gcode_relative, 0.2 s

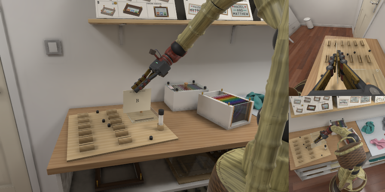R 562 197 229, 10 76 -64, 99 -12 1, 2. Base. Camera -204 584 487, 83 -46 -32, -48 -87 0

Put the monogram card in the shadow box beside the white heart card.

G91 G1 X-3.6 Y-45.2 Z8.5 A0.6 B0.3 C0.2 S0.0
